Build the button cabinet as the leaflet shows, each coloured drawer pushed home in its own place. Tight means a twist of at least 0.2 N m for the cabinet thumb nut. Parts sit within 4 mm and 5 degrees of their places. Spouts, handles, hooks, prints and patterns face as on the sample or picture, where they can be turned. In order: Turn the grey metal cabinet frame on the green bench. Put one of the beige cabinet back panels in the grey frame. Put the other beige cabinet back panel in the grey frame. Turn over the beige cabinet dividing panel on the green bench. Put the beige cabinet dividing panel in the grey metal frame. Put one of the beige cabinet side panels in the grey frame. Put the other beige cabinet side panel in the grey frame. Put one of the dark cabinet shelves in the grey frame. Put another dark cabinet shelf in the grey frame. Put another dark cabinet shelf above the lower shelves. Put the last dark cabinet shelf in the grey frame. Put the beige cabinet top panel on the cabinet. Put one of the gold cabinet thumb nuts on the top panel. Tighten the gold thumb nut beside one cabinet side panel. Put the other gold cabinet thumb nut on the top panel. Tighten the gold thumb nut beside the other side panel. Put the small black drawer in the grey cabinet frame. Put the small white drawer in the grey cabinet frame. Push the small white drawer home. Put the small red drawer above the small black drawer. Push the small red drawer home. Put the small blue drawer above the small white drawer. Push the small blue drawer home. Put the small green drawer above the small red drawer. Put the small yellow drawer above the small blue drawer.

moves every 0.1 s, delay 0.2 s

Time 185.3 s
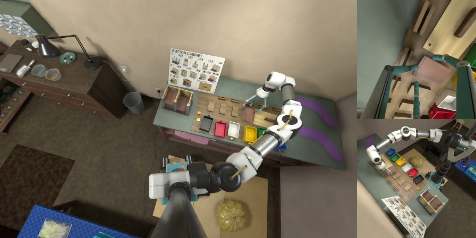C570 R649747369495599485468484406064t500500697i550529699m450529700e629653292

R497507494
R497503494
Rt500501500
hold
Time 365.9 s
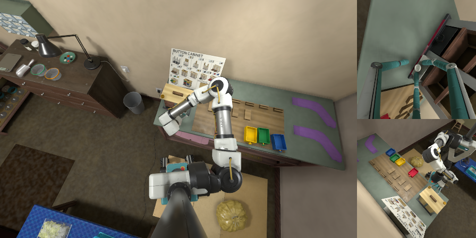C570 R506751351520576561523436573040t500469699i521512699m479512699e552636332

R501501505
R502500505
R502500504
R501500503
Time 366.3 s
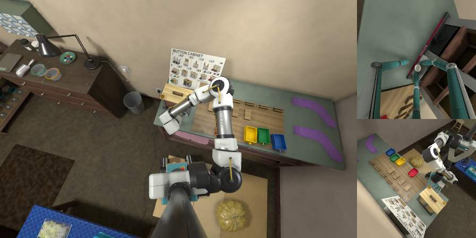C570 R506751353520576561523436573040t500469699i521512699m479512699e553636332

hold
hold
Ri500501501m500501500
Rm499502500
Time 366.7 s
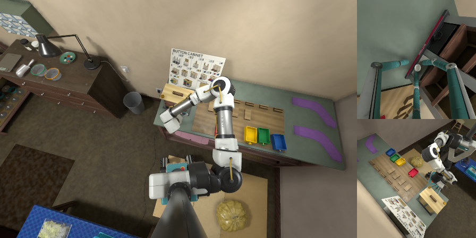C570 R507751354520577561523436573040t500469699i521512699m479511699e554635332

Ri499502501m499503501
Ri499503501m499504501
Ri500504501
Ri500505500m499504501
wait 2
R498498495498500501500i501504500m500504501
R497496489495501503500i502503500m500503500
R500492480491507508500
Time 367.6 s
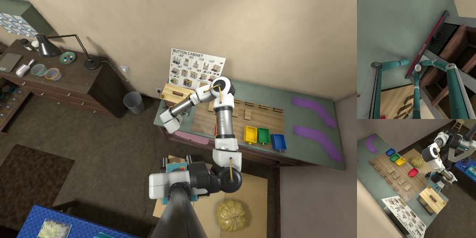C570 R507751354520577561523436573041t500469699i520513700m479513700e554635332

R506489472488513513500i500496500m500497499
R517488470489523518500i499496500
R527488472491531521500
R533490474493536522500
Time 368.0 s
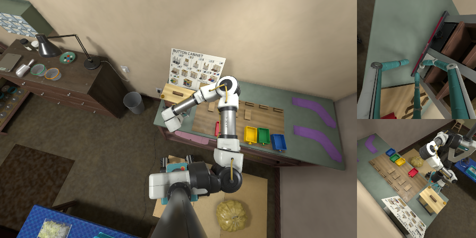C570 R508749348517584552535445576042t500469699i522513700m479514700e561634331

R537491475493539522500e571509481
R540491477493541521500
R544491480493542519500
R549492484493543518500
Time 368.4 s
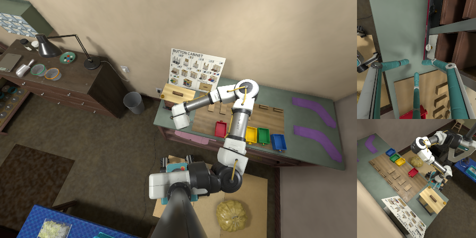C570 R518746339513591538573465558041t500469699i521512700m479513699e581635327

R555492488492543516500
R561493492492544514500
R566493496491544513500
R570494500491544511500
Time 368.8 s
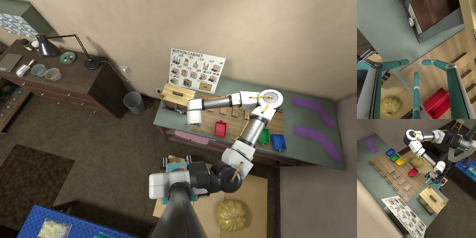C570 R533743334510596525597485519041t500469699i521512700m479512699e605638315

R571495502491544510500
R567495503490545508500e542514444
R560496504490545507500e529511456
R551496504489545505500e519508469
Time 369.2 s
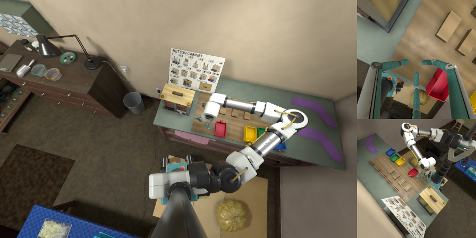C570 R555742333506599511596498472041t500469699i521512700m479512699e628644294

R544497503489545503500e512507480
R537496503489545502500e505505491
R532496503488545500500e501502499
R527497502487544499500
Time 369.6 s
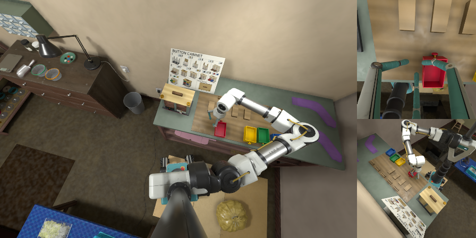C570 R571740334502600497571497430041t500469699i521512700m479512699e637648279

R523498502487544497500
R521498502487544495500
R519499502487543494500
R517504502487539494500
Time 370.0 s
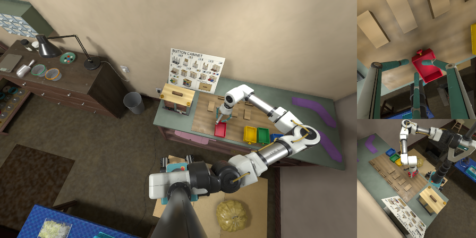C570 R579739334498599483529485406041t500469699i521512700m479512699e638648277

R514510501489533494500
R509512500492522495500
R505511499
R501507499
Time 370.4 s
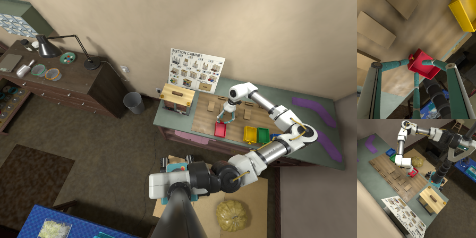C570 R585741334494596471487471405041t500469699i521512700m479512699e637649279

Re494497512
hold
hold
hold
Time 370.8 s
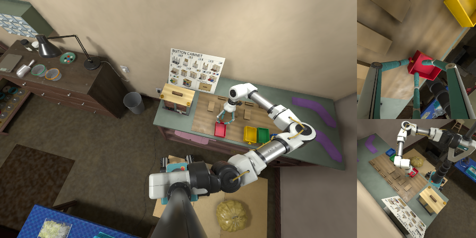C570 R586743334494595469481469407041t500469699i521512700m479512699e636650280

hold
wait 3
R499505498
R499510498
R499515499
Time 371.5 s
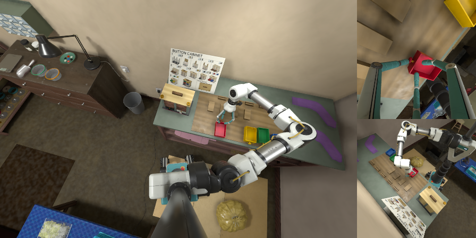C570 R586743334494595470481469407041t500469699i521512700m479512699e636649280

R500517500
R500515500
R500510500
R499505500
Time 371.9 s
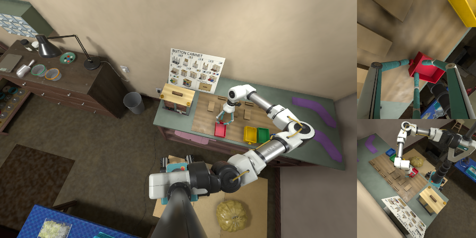C570 R586747334494595469481469407041t500469699i521512700m479512699e636650281

hold
hold
hold
Rt500507500
Rt500506501
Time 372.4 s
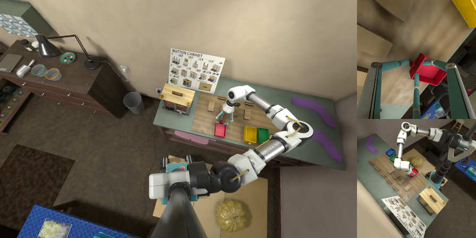C570 R586749335494595470481469407041t500469699i521512700m479512699e635650282

Rt500506501
Rt500507500
Rt500508500
Rt500508499
